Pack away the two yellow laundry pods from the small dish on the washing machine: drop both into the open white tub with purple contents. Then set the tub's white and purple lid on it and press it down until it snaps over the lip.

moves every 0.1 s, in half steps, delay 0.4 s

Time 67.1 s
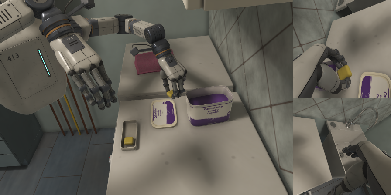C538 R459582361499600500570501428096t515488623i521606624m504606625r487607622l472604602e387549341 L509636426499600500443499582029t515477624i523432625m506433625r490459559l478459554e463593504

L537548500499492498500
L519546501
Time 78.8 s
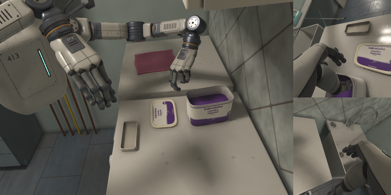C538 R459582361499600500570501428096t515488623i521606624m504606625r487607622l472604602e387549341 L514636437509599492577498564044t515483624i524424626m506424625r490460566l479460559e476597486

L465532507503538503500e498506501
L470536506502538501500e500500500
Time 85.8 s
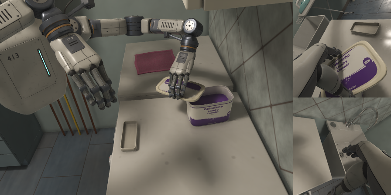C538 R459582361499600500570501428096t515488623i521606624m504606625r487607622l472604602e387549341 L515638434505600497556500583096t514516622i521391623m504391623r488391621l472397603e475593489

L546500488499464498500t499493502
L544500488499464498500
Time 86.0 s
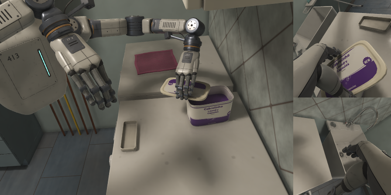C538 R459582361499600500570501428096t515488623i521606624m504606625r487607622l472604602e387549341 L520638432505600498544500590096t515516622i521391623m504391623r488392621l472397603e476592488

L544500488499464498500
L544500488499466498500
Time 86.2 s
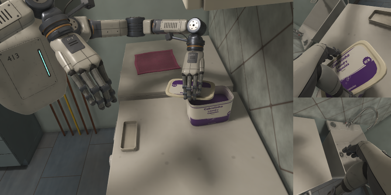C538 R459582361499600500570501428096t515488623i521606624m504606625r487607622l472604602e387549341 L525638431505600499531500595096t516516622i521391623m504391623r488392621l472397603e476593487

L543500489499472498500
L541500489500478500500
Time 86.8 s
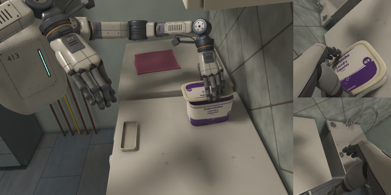C538 R459582361499600500570501428096t515488623i521606624m504606625r487607622l472604602e387549341 L539638427506600500494500600096t515516622i521391623m504391623r488392621l472397603e479595481

hold
L498502501
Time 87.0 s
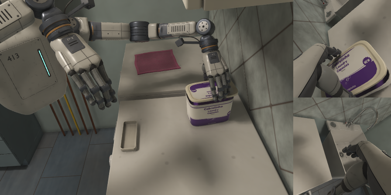C538 R459582361499600500570501428096t515488623i521606624m504606625r487607622l472604602e387549341 L543638426506600500490500599096t515516622i521391623m504391623r488392621l472397603e480595476

L497504503500502500500
L495506505
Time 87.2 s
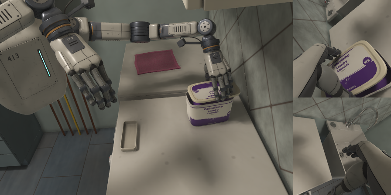C538 R459582361499600500570501428096t515488623i521606624m504606625r487607622l472604602e387549341 L544638425506600500489500599096t515516622i521392623m504391623r488392621l472397603e481595474

L493508506
L493508504498502501500
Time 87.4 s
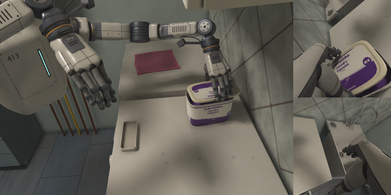C538 R459582361499600500570501428096t515488623i521606624m504606625r487607622l472604602e387549341 L544638425506600500489500599096t515516622i521392623m504391623r488392621l472397603e481595475

L495508503
L495508505
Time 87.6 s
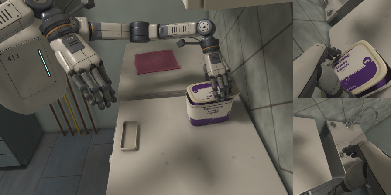C538 R459582361499600500570501428096t515488623i521606624m504606625r487607622l472604602e387549341 L544638426506600500490500599096t515516622i521392623m504391623r488392621l472397603e481595475

L495508505498500501500
L495508503
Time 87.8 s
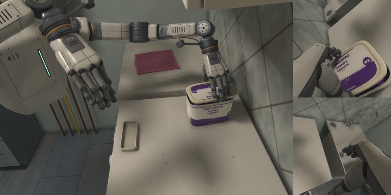C538 R459582361499600500570501428096t515488623i521606624m504606625r487607622l472604602e387549341 L543639426506600500490500599096t515516621i521392623m504391623r488392621l472397603e480595476

L497510503
L499510502500502500500
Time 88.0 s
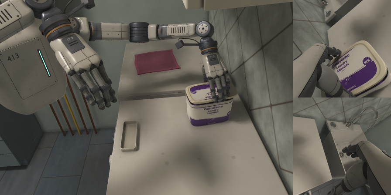C538 R459582361499600500570501428096t515488623i521606624m504606625r487607622l472604602e387549341 L542640427506600500491501600096t515516621i521392623m504391623r488392621l472397603e480596477

L500508500
L499508498
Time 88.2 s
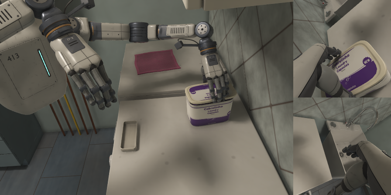C538 R459582361499600500570501428096t515488623i521606624m504606625r487607622l472604602e387549341 L542641427506600499491502600096t515516621i521392623m504391623r488392621l472397603e479596478

L500510500i501502500r500499500
L500510500
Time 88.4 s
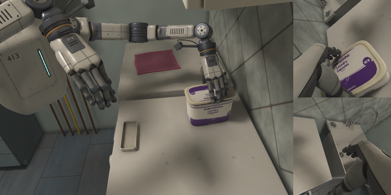C538 R459582361499600500570501428096t515488623i521606624m504606625r487607622l472604602e387549341 L542642428506600499491502600096t515516621i521392623m504391623r488392621l472397603e479596479

L500510500
L500510500
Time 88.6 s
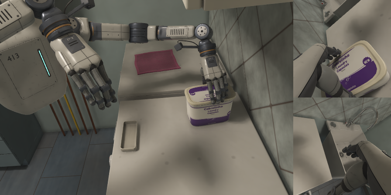C538 R459582361499600500570501428096t515488623i521606624m504606625r487607622l472604602e387549341 L542643428506600499492502600096t515516621i521392623m504391623r488392621l472397603e479597478

L500510500
L500512500
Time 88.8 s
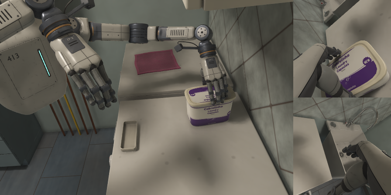C538 R459582361499600500570501428096t515488623i521606624m504606625r487607622l472604602e387549341 L542644428506600499492502600096t515516622i521391623m504391623r488392621l472397603e479597478

L500500500
hold
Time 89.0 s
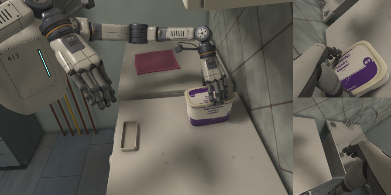C538 R459582361499600500570501428096t515488623i521606624m504606625r487607622l472604602e387549341 L542645428506600498491502600096t515516621i522392623m504391623r488391621l472397603e479597478

hold
hold
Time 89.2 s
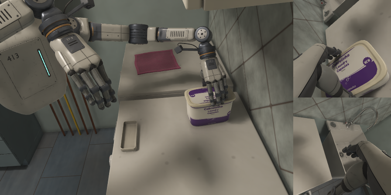C538 R458582361500600500570501428096t515488623i521606624m504606625r487607622l472604602e387549341 L542645427506600498491503600096t514516621i522391623m504391623r488391621l472397603e479598478

hold
hold
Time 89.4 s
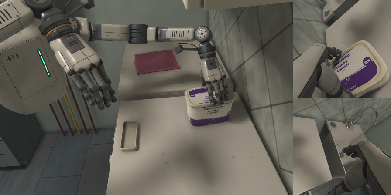C538 R459582361499600500570501428096t515488623i521606624m504606625r487607622l472604602e387549341 L542645428506600498491503600096t514516621i522392623m504391623r488391621l472397603e479598478

Lt500489503i499504501m500501500r500502500
L501508502t501483505i499506502m500502501r500502501
L499512502t501481505i499507502m500503501
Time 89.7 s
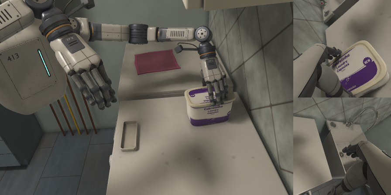C538 R459582361499600500570501428096t515488623i521606624m504606625r487607622l472604602e387549341 L542645428506600498491502600096t514516621i522392623m504391623r488391621l472397603e479598478

L499516504
L499520504t501482504r500503501
L499524504
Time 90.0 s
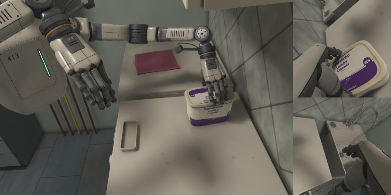C538 R459582361499600500570501428096t515488623i521606624m504606625r487607622l472604602e387549341 L542645428506600498491502600096t514516621i521392623m504391623r488392621l472397603e479598478

L500528506
L500532508
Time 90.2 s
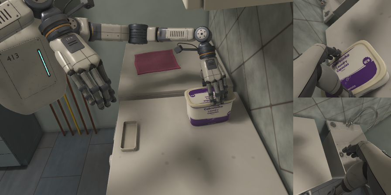C538 R458582361500600500570501428096t515488623i521606624m504606625r487607622l472604602e387549341 L541645428506600497491503600096t514515622i521391623m504391624r488392621l472397603e479598478

L500534508t501483504i500509503
L500536508
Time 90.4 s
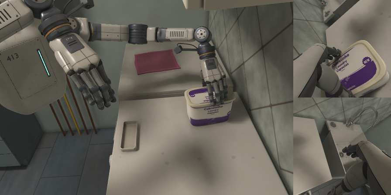C538 R458582361500600500570501428096t515488623i521606624m504606625r487607622l472604602e387549341 L541646428506600497491504600096t514515622i521391623m504391624r488392621l472397603e479598478

L501540510
L499542511
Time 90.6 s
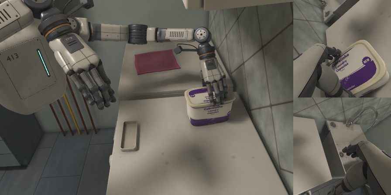C538 R458582361500600500570501428096t515488623i521606624m504606625r487607622l472604602e387549341 L541646428507600497491504600096t514515622i521391623m504391624r487392621l472397603e479598478

L499544511
L499546513
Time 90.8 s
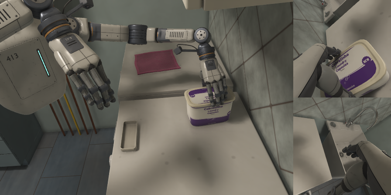C538 R458582361500600500570501428096t515488623i521606624m504606625r487607622l472604602e387549341 L541646428507600496491505600096t514516622i521390622m504391624r488392621l472397603e479598478

L499550513
L498552515
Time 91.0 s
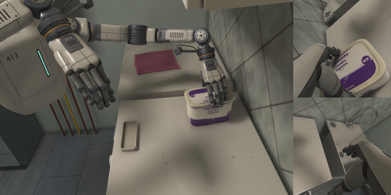C538 R458582361500600500570501428096t515488623i521606624m504606625r487607622l472604602e387549341 L542647428507600495492505599096t514515622i521389622m504391623r488392621l472397603e478599478

L504504501500500500500
hold
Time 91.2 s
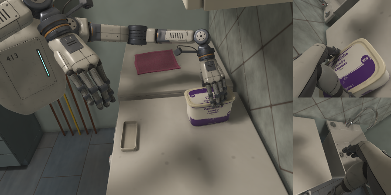C538 R458582361500600500570501428096t515488623i521606624m504606625r487607622l472604602e387549341 L542648428507600494491506599096t514515621i520387621m504391623r488391621l472397603e478599478

hold
Lt499482505i500510504m500501500r500502501
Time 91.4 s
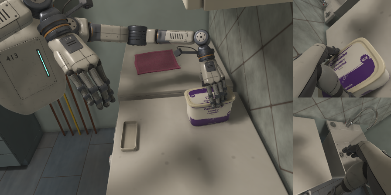C538 R458582361500600500570500428096t515488623i521606624m504606625r487607622l472604602e387549341 L542648428507600494491507599096t514515621i520386620m504391623r488391621l472397603e478600478

hold
hold
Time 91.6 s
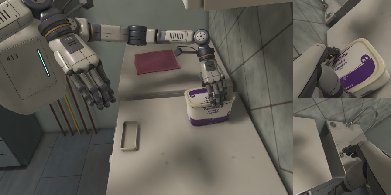C538 R458582361500600500570501428096t515488623i521606624m504606625r487607622l472604602e387550341 L542648428507599492492508599096t515516621i521388622m504391624r488392621l472397603e478600479

L502502499500500500500
hold
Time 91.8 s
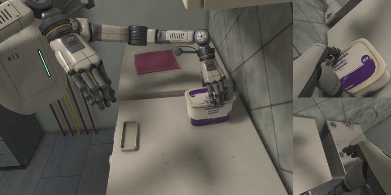C538 R458582361500600500570501428096t515488623i521606624m504606625r487607622l472604602e387550341 L542648428508599492492508599096t515516621i521388622m504392624r488392621l472397603e478600479

R502502499
hold
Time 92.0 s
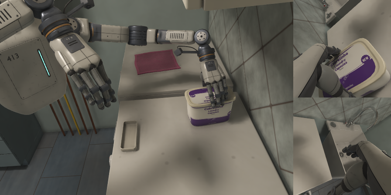C538 R458582361500600500570501428096t515488623i521606624m504606625r487607622l472604602e387549341 L542648428507599493492508599096t515517621i521388622m504391623r488391621l472397603e478600479

L500500500
hold
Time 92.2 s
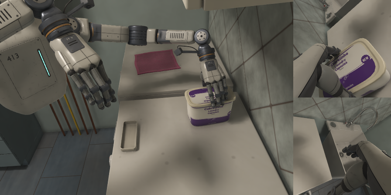C538 R458582361500600500570501428096t515488623i521606624m504606625r487607622l472604602e387549341 L542648428507599492492508599096t515516621i521388622m504391623r488391621l472397603e478600479

hold
Li499509503m500503500r500504501
hold
Lt500490503i500505502m500502500r500502500
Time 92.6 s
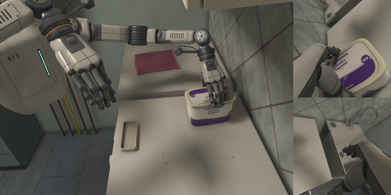C538 R459582361499600500570501428096t515488623i521606624m504606625r487607622l472604602e387549341 L542648428507599493492508599096t515516621i521388622m504391623r488391621l472397603e478599479

Lt500499500i500501500m500499500r500499500
Lt500502499i501498499m500497499r500497499l500498499
Lt500503498i500496498m500495498r500495498l500496497
Lt500506496i500493495m500493496r500492495l500493495
Lt500505496i500492494m500496497r500494495l501495497
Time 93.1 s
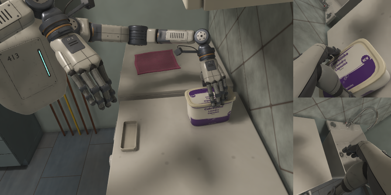C538 R459582361499600500570501428096t515488623i521606624m504606625r487607622l472604602e387549341 L542648428507599492492508599096t515517621i521388622m504391623r488391621l472397603e478599479

Lt500502498i501493494r500497497l500495496
Li501496497l500496497
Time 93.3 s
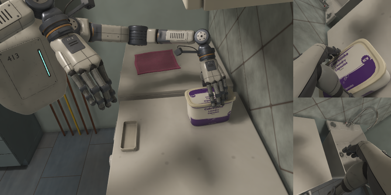C538 R459582361499600500570501428096t515488623i521606624m504606625r487607622l472604602e387549341 L542648428507599492492508599096t515518620i521388621m504389623r487389621l472396602e478599479

L500496500t500499501i500501499l499496497
L502484499502500501500t501499500i500504501
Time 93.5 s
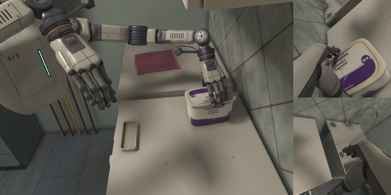C538 R459582361499600500570501428096t515488623i521606624m504606625r487607622l472604602e387549341 L542648428507599492492508599096t515522618i521385620m504385620r487385618l473394601e478599479

L498466499t500499500l499498498
L487444499i500502501
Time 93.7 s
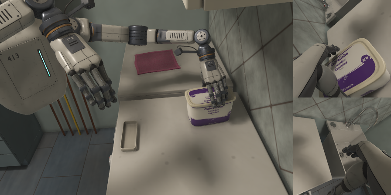C538 R459582361499600500570501428096t515488623i521606624m504606625r487607622l472604602e387549341 L542648428507599492492508599096t515523617i521381618m504384619r487383616l473391599e478599479

L474432505
L455438510
